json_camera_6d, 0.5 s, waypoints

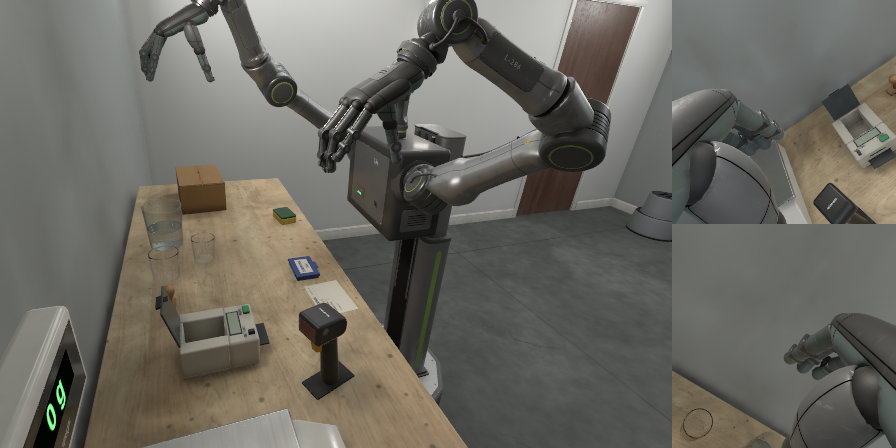R -379 -362 946, -6 90 43, -93 10 -34, 114, tips 18 -13 147, 25 124 148, 5 125 149, -15 125 145, -33 123 122. L 46 -113 672, -6 90 43, 93 -10 34, 114, tips 18 13 147, 25 -124 148, 5 -124 149, -15 -125 145, -33 -123 122. Camera 664, 6 -90 -43
{"right": {"position": [-0.379, -0.362, 0.946], "rotation": [0.352, 0.423, -0.835, -0.934, 0.101, -0.343], "gripper": 0.114, "thumb": [0.018, -0.013, 0.147], "index": [0.025, 0.124, 0.148], "middle": [0.005, 0.125, 0.149], "ring": [-0.015, 0.125, 0.145], "little": [-0.033, 0.123, 0.122]}, "left": {"position": [0.046, -0.113, 0.672], "rotation": [-0.353, -0.423, 0.835, 0.934, -0.101, 0.344], "gripper": 0.114, "thumb": [0.018, 0.013, 0.147], "index": [0.025, -0.124, 0.148], "middle": [0.005, -0.124, 0.149], "ring": [-0.015, -0.125, 0.145], "little": [-0.033, -0.123, 0.122]}}

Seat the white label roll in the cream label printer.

{"right": {"position": [-0.373, -0.444, 0.906], "rotation": [0.352, 0.422, -0.835, -0.934, 0.100, -0.343], "gripper": 0.114, "thumb": [0.018, -0.013, 0.147], "index": [0.025, 0.124, 0.148], "middle": [0.005, 0.125, 0.149], "ring": [-0.015, 0.125, 0.145], "little": [-0.033, 0.123, 0.122]}, "left": {"position": [0.051, -0.196, 0.632], "rotation": [-0.353, -0.423, 0.835, 0.934, -0.100, 0.344], "gripper": 0.114, "thumb": [0.018, 0.013, 0.147], "index": [0.025, -0.124, 0.148], "middle": [0.005, -0.124, 0.149], "ring": [-0.015, -0.125, 0.145], "little": [-0.033, -0.123, 0.122]}}
